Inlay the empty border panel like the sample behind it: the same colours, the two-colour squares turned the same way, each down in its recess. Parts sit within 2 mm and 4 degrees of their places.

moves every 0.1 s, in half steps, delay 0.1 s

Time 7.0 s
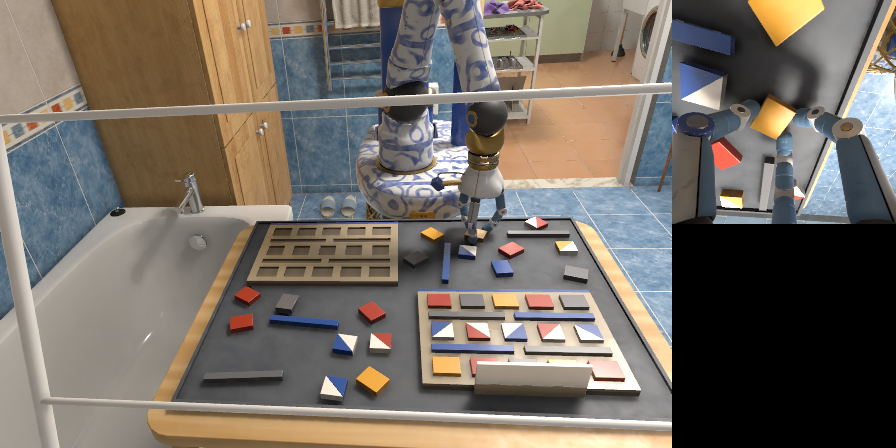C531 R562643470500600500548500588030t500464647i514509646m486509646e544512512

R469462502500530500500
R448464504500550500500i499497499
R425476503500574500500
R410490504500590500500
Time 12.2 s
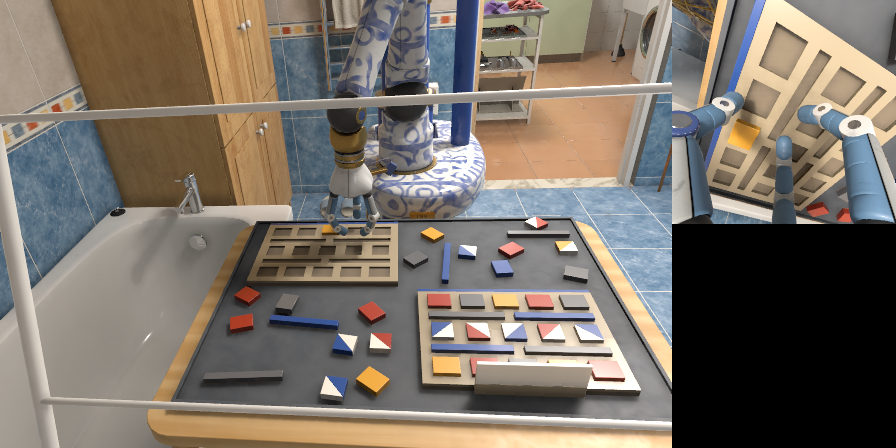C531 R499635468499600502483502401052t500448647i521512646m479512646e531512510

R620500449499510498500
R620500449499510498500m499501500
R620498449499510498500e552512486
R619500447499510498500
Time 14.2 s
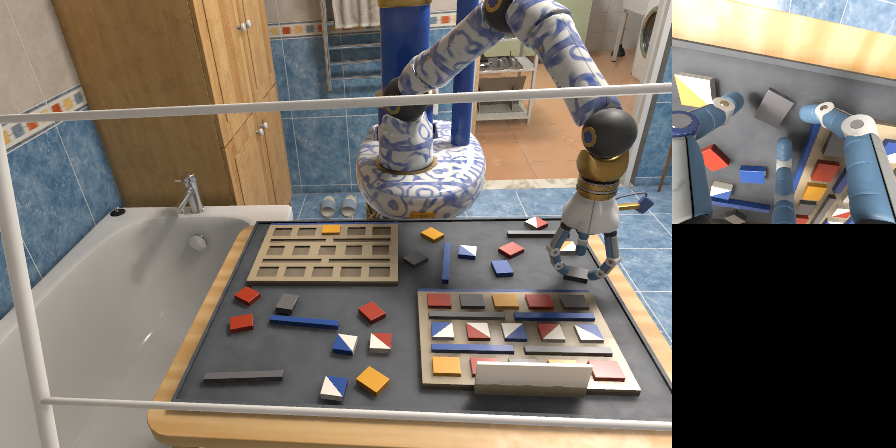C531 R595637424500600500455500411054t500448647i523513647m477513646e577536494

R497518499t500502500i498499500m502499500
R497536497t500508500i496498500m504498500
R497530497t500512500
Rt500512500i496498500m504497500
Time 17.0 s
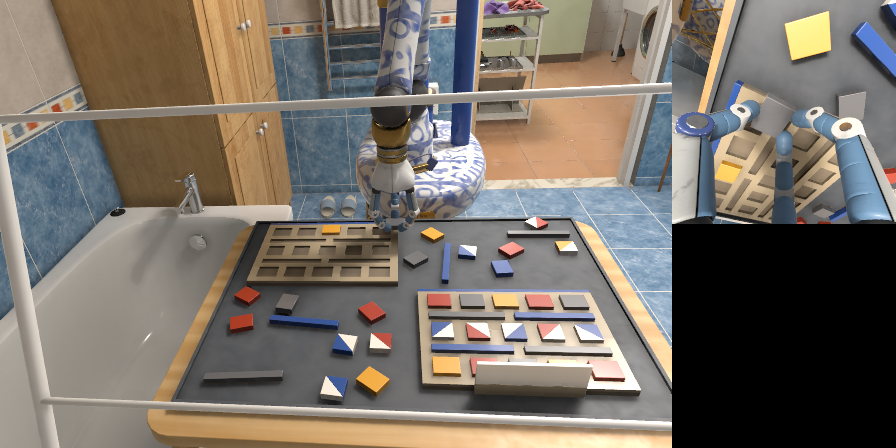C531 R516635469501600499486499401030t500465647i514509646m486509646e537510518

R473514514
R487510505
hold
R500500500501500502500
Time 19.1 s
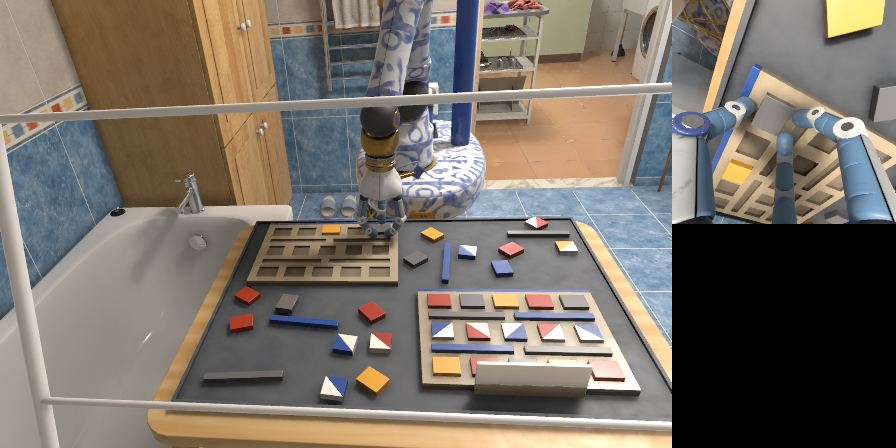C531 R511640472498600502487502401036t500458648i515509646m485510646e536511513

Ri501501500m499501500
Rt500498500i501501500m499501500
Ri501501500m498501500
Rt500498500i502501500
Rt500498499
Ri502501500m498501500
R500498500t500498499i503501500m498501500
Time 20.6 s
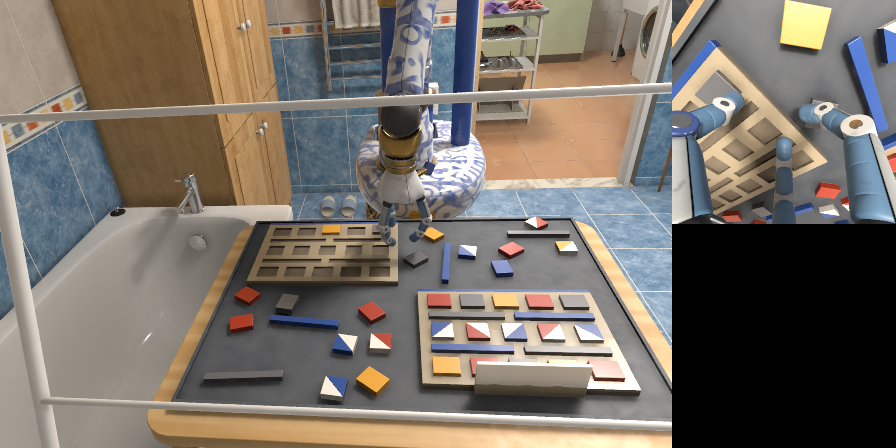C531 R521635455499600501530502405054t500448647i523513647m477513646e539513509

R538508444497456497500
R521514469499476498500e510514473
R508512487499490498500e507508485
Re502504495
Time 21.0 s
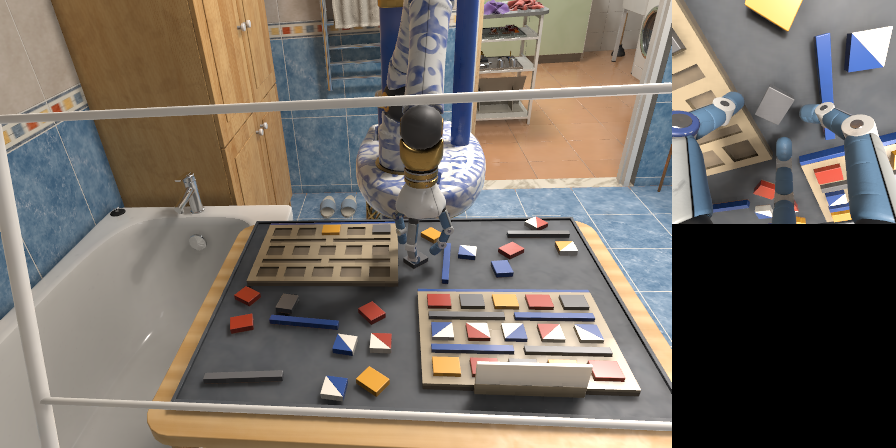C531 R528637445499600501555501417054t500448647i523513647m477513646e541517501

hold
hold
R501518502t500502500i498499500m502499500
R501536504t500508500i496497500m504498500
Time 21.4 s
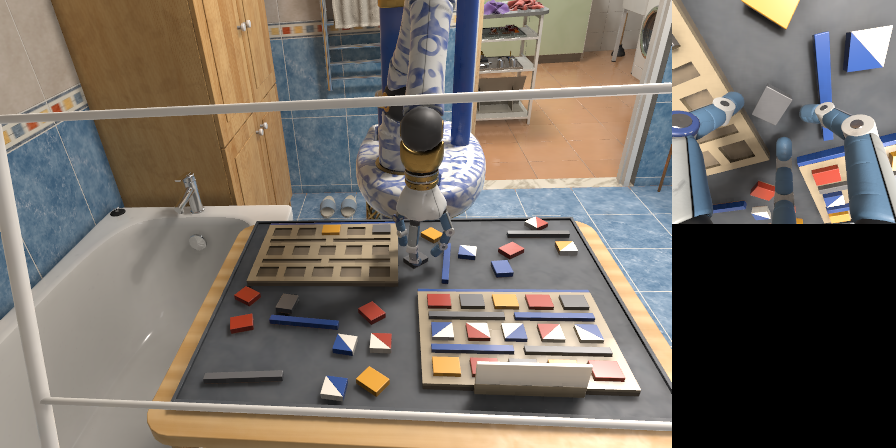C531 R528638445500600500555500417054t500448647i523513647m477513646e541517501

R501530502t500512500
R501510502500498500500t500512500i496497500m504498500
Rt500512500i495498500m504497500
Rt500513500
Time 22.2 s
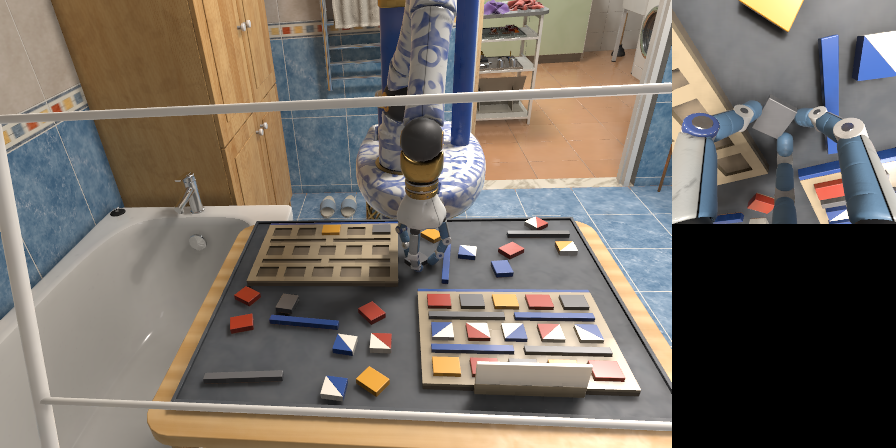C531 R528642445500600500556500417033t500466648i516511647m483511647e541519498

R482466498498508501500t500507498i494494497m506495498
R457460494498518501500i495495498m503497499
R428466489500528500500
R398480483502540499500
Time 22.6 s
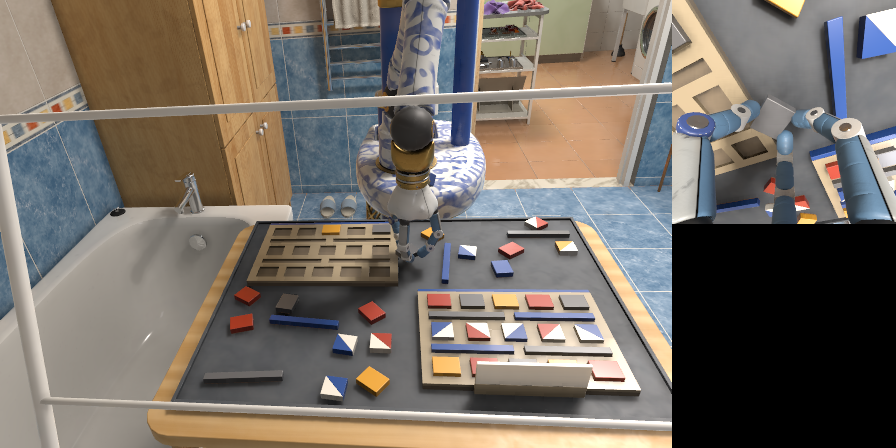C531 R522636444500600500548500412029t500465647i514509646m487509646e540517501

R379492481500550500500
R368500481500554500500i497495498m502496499
R368500481500554500500e462530454
R386500483500546500500
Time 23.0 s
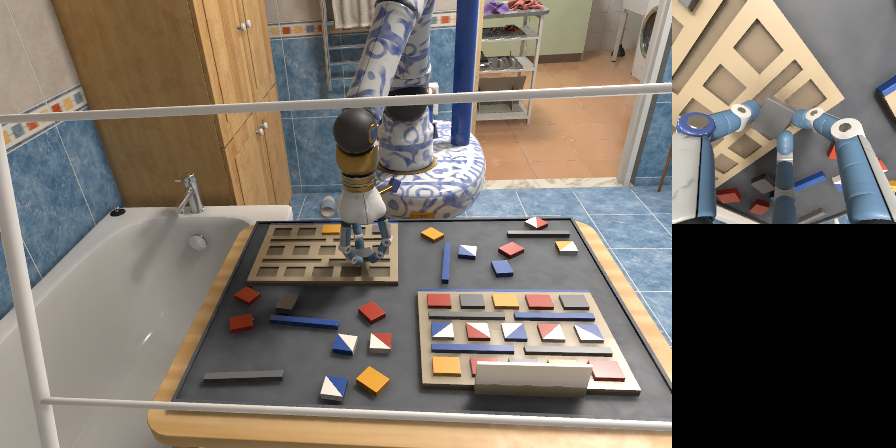C531 R497635441501600500514500401029t500465647i514509646m487509646e532520495

R408504486499538503500
R438510492499526503500
R464514496498514501500
R487510498500506500500i498494499m501496499
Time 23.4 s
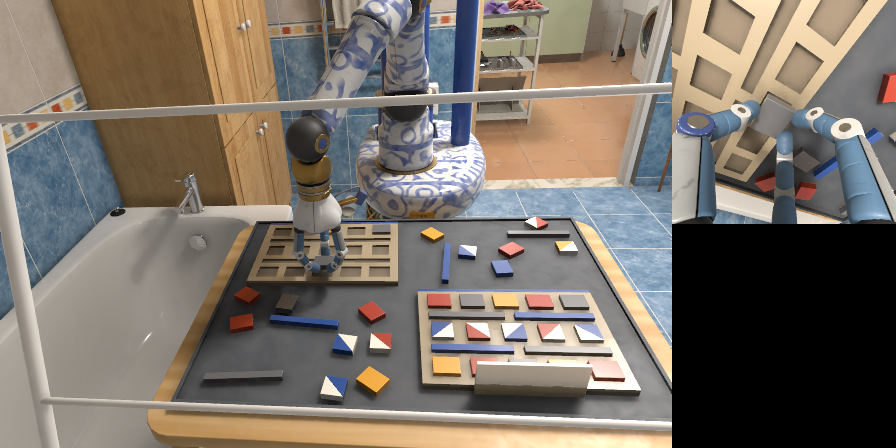C531 R479636439500600500490500401029t500465647i514509646m486509646e526526487

hold
hold
hold
R500508500501500504500
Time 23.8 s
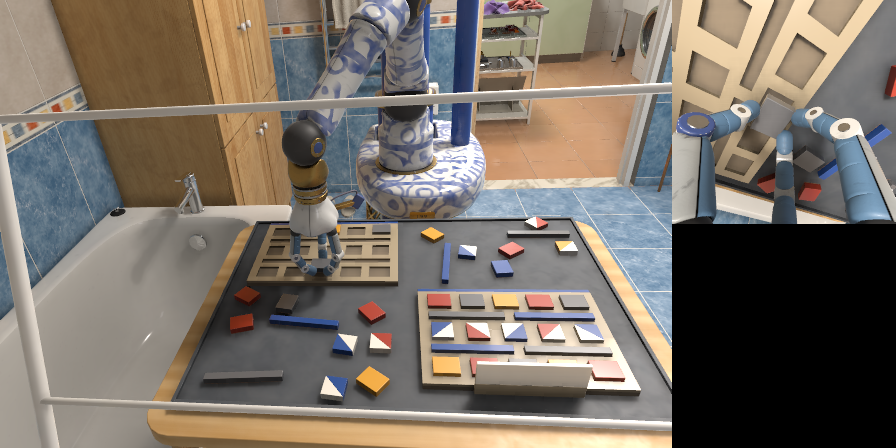C531 R478637438500600500488500401029t500465647i514509647m486509646e525527486

R501514497503500508500
R501514497503500508500
R502510499
hold
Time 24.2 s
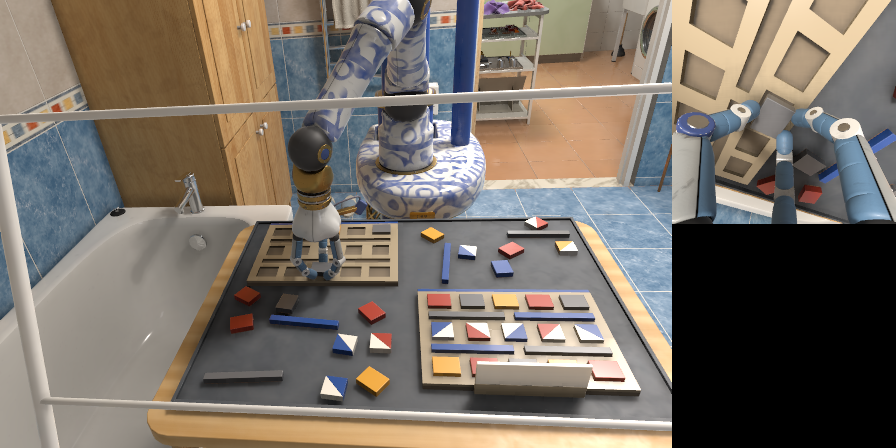C531 R478639438496600502488501401029t500465647i514509647m486509646e526528485

hold
hold
Rt500495501i501501500m499501500
hold
Rt500495501
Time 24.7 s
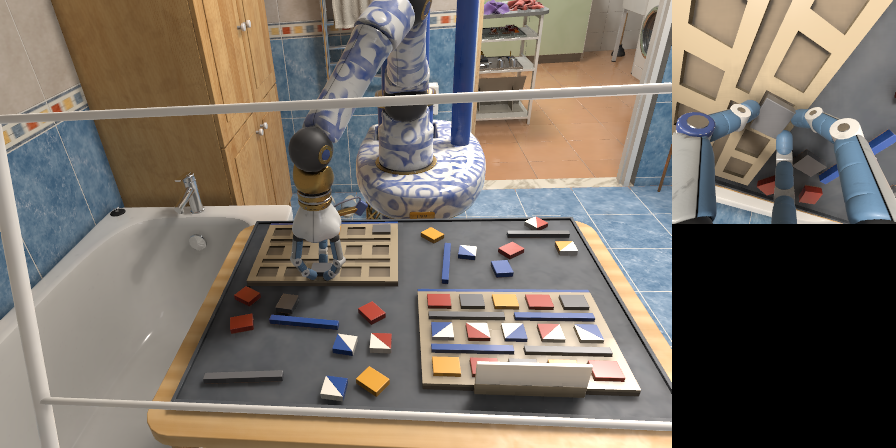C531 R478639438496600502488501401030t500464647i514509647m486509646e526529484

Rt500495501i502500500m499501500
Rt500495501m499501500
Rt500495501i502501500m499501500
Rt500496500m498500500
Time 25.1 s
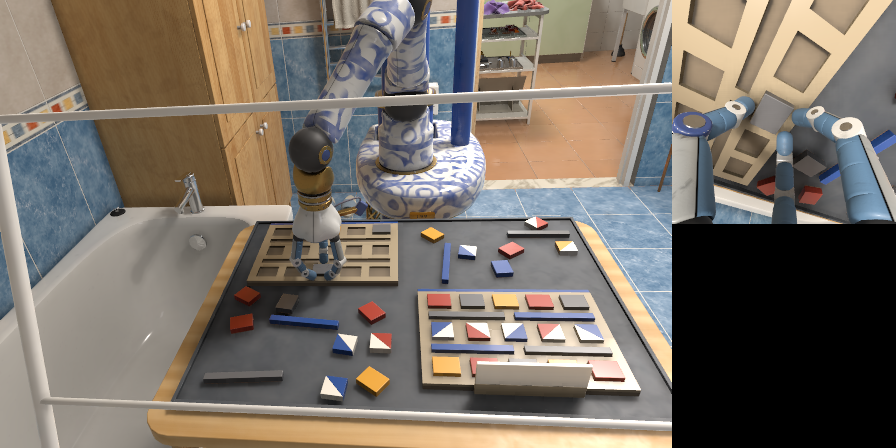C531 R478639438496600502488502401036t500458649i516509646m485510646e526529484

Rt500497500m498500500
Ri501501500
Rt500498499i502501500m499501500
Rm499501500
Rt500498499i502501500m499501500
R500498500t500496500m499501500
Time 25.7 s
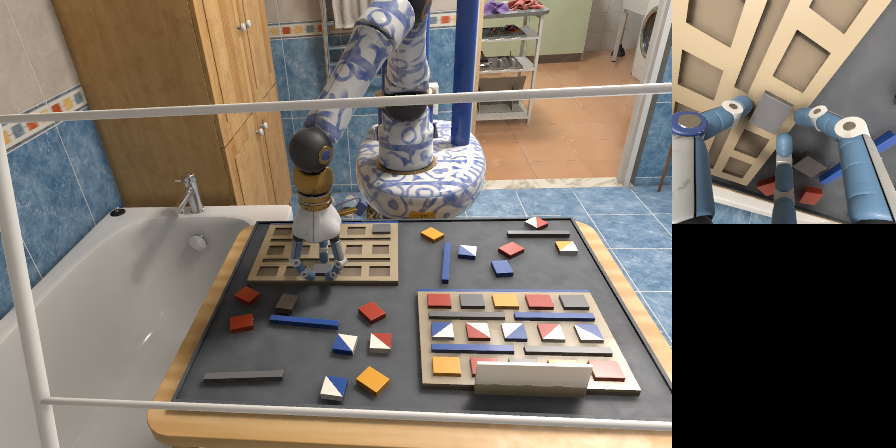C531 R478640438496600502488502401040t500456648i517511646m483510646e526529484

R499488498t500495500i502502501m498501500
R501478496t500495500i503501501
R504476482499502498500t500496500m498501500
R507482466499504498500t500497500m498501500
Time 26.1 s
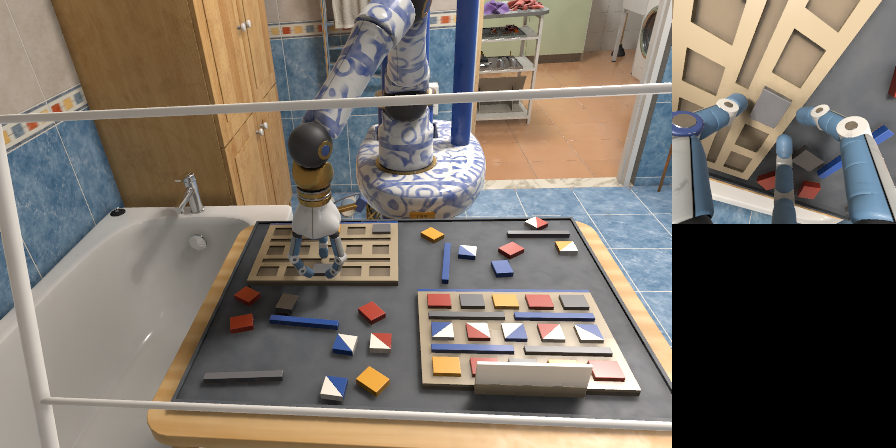C531 R478637437496600502488501401047t500451647i519512647m481511646e527528485

R511492437499506498500t500497499
R516498414499508498500
R520500395499510498500t500497499
R521500386497512499500t500498500i501501500
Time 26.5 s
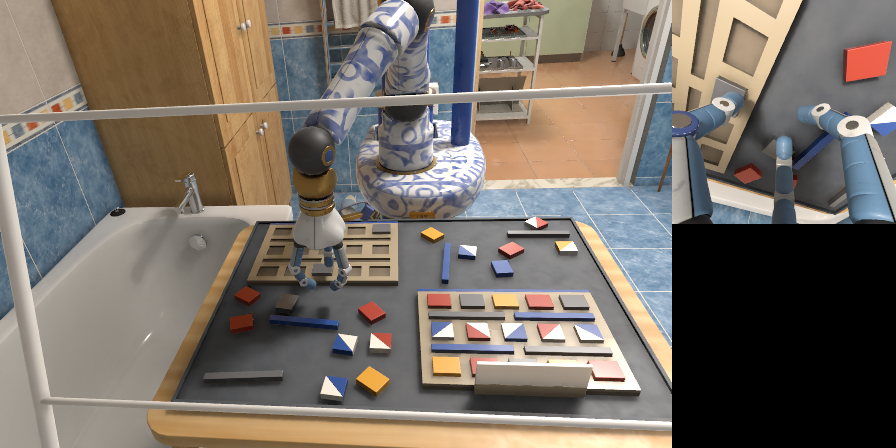C531 R481635423498600502483502401051t500447647i520512647m479512646e527533480

R520500383497512497500
R521500384497512497500
R516502401497510497500
R515504423497508499500
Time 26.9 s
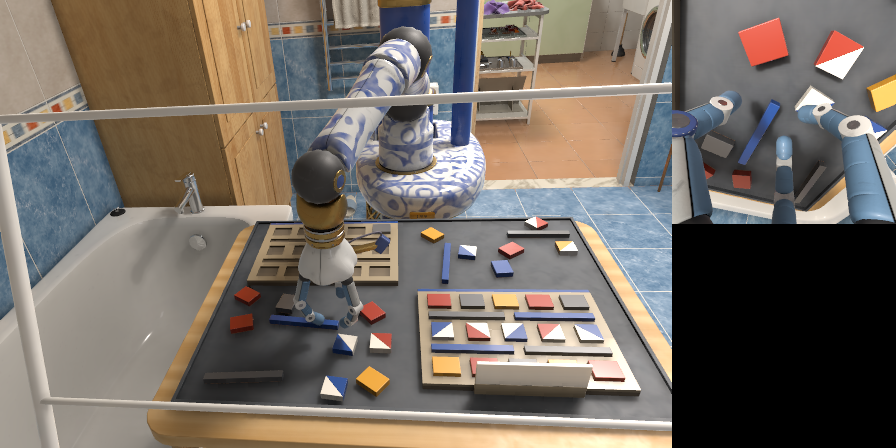C531 R485635399499600502475501403053t500446647i521513647m479512646e524549468

R508508451
R504514471497502499500
hold
hold
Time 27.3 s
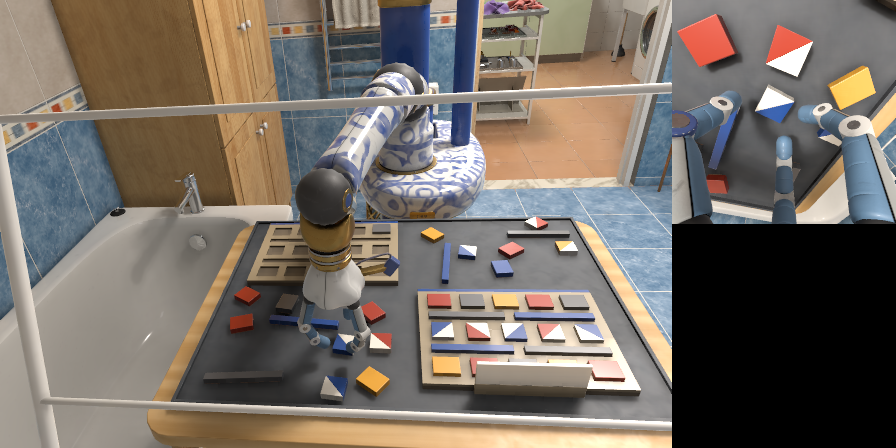C531 R487637389500600501472501404053t500446647i521513647m479512646e520563463

R500500500
hold
R500504500t500503500i497498500m502499500
R501520497t500508500i495497500m504497500
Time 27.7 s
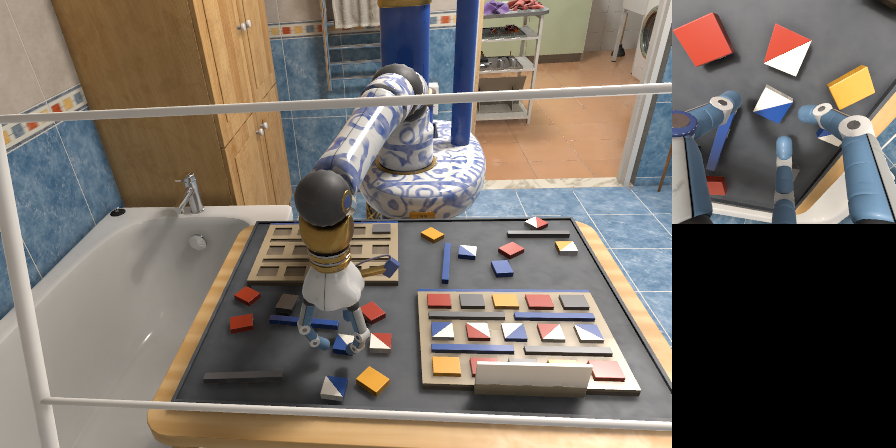C531 R487637389500600501472501404053t500446647i521513647m479512646e520563463

R502534495498498501500t500512500i495497500
R503528497t500512500i495497499m504497500
R502510499t500512500m504498500
Rt500512500
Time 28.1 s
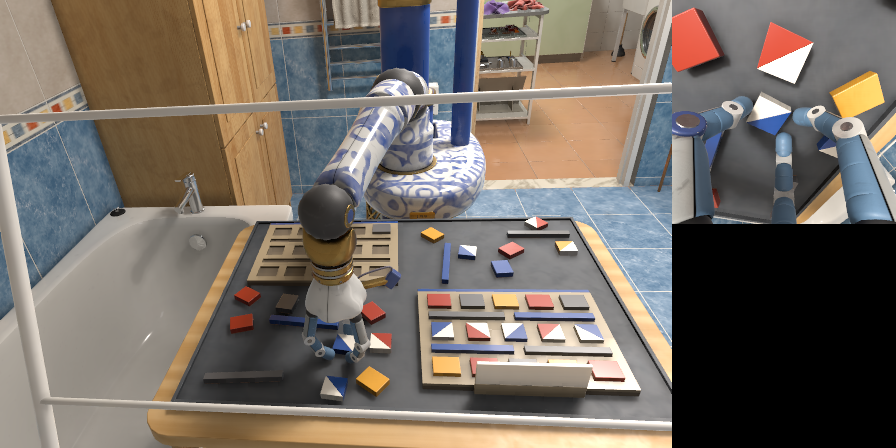C531 R488643389500600500473500404037t500458647i516509647m483509646e520565462

Ri499499500m502499500
Rt500502499i496497498m504497498
Ri494495497m505496497
R501498502
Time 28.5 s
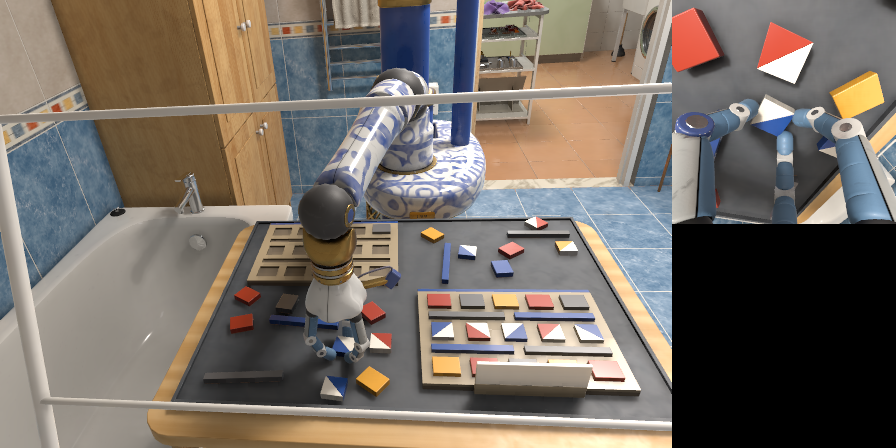C531 R487643389500600500473500404032t500462647i514510646m486510647e520565462

R500484506500496500500t500506498m504496498
R499468515500488500500i498497500e511472507
R496462537500474500500t500506499m501497500
R497462563500456500500
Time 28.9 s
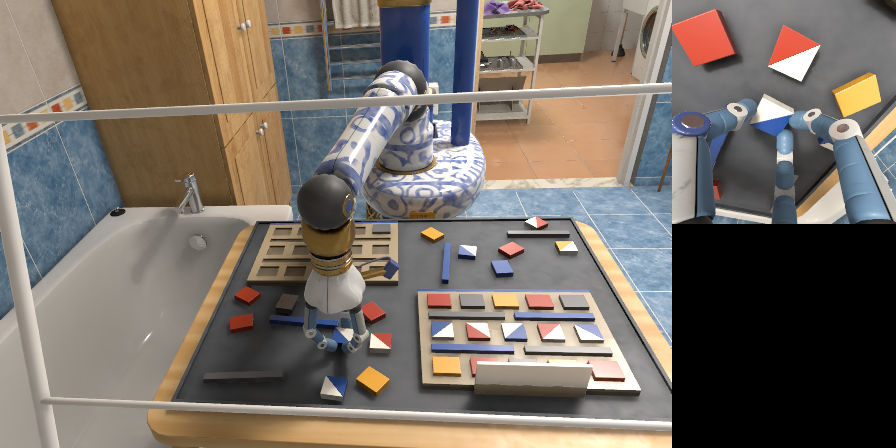C531 R487639391500600500479500402029t500462646i512508646m488508645e521562463

R498474590500438500500
R497490611501422502500
R497498622501414502500i499496499m501496499
R494498627503412501500
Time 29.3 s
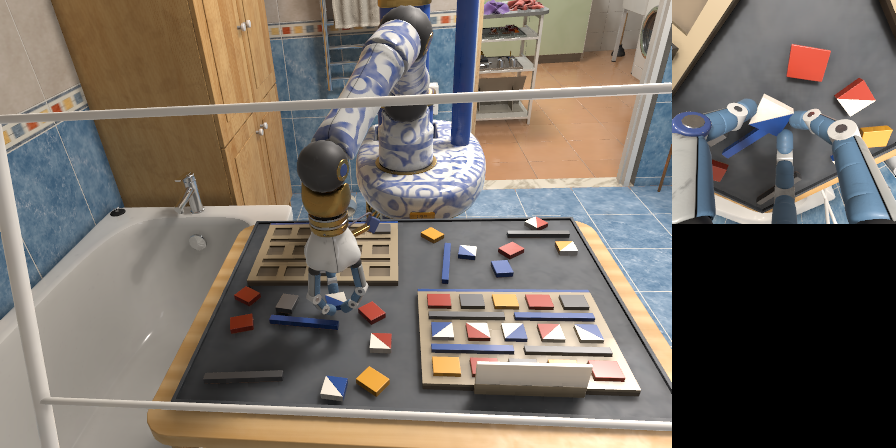C531 R487635411500600499526499403029t500462647i511508646m488508646e525541473

R492500628503412501500
R494500627503410501500
R494498625503412501500
R493498623503414501500e489452576
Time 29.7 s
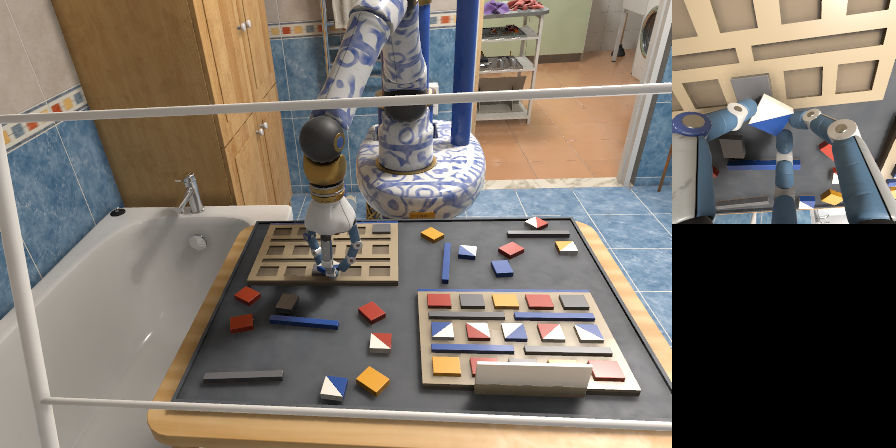C531 R486635437500600499578500438029t500462647i511508646m488508646e522525490

R493502606502426499500
R496504584502440499500
R496510554503460501500
R498512530503478501500i497497498m503497498
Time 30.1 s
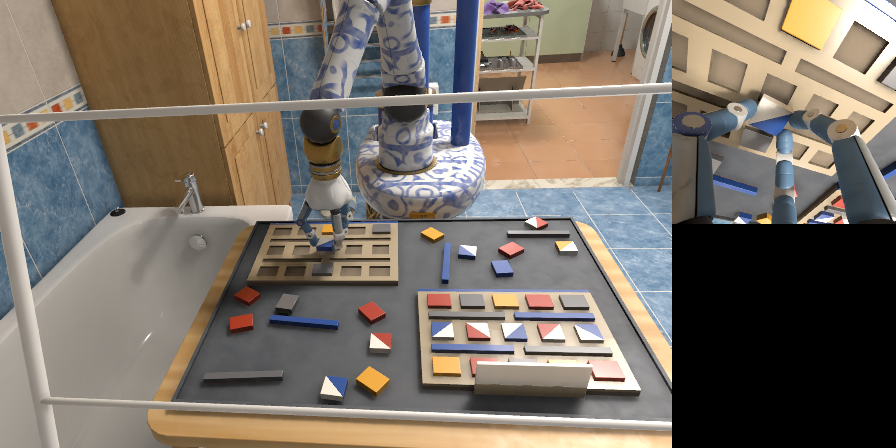C531 R485635457500600499598500482029t500462647i511508646m488508646e520516504

R500510513
R499504504502498499500
hold
hold
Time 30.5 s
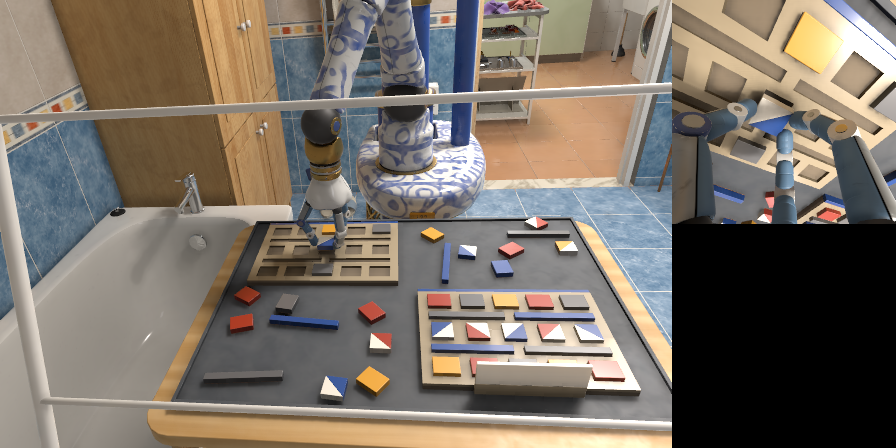C531 R485637460500600500599500489028t500462647i511508646m488508646e519516506

R502508499503500501500
R502514499507498502500
R501514497
R500510500
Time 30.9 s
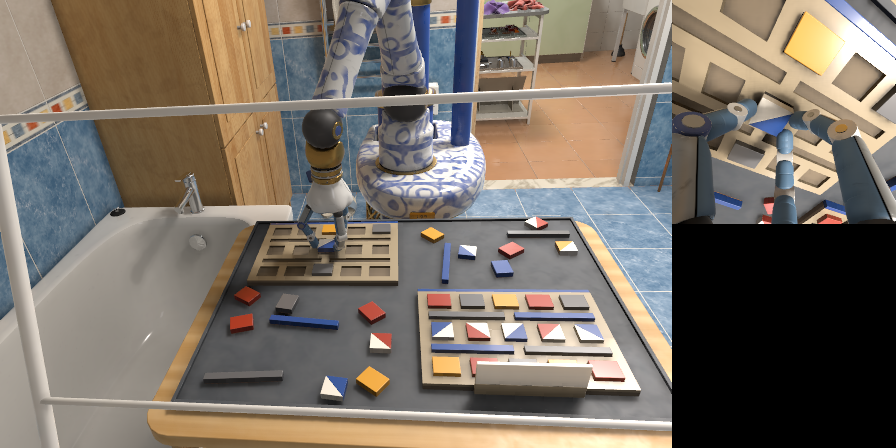C531 R485639460499600503599501489028t500462647i511508646m488508646e519517504

hold
R500502500
hold
hold
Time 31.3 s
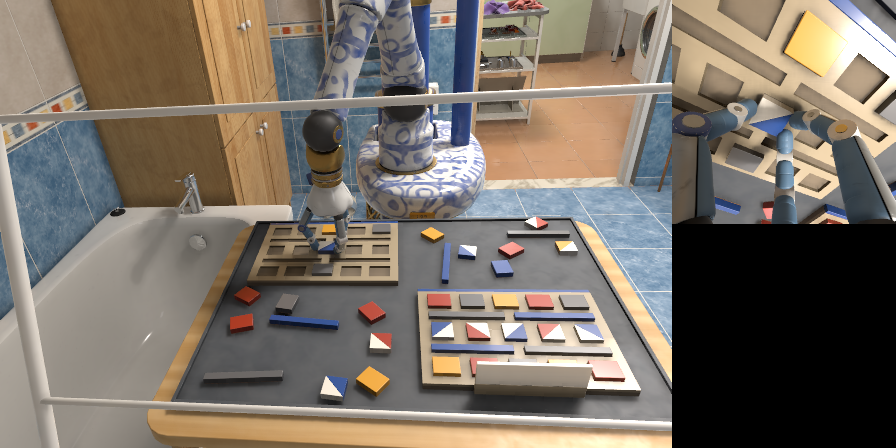C531 R485640460499600503599501489028t500462647i511508646m488508646e519517502

Rt500495501i501501500m499501500
hold
Rt500495501m499501500
Rt500495501i502500500m498501500
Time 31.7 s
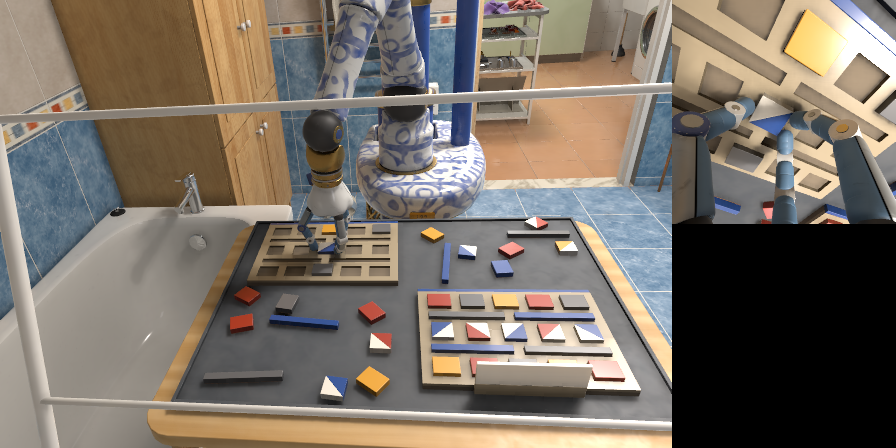C531 R485640460499600503599501489032t500458648i511509646m487509646e519517502

Rt500495501
Rt500495500i501501500
Rt500497500i501501500m499501500
Rt500499499i501501500m499501500
Rt500499499m499501500
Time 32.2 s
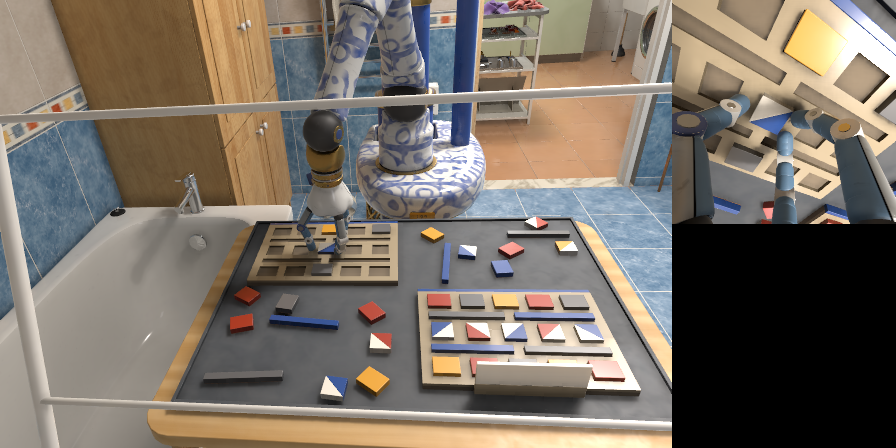C531 R485640460499600503599501489038t500453648i513510646m485510646e519517502

Ri501501500m498500500
Rt500497500i502500500
Rt500496500m498500500
R500498500i502500500
R500486500t500497500m499501500
R502474495i502501500m498501500
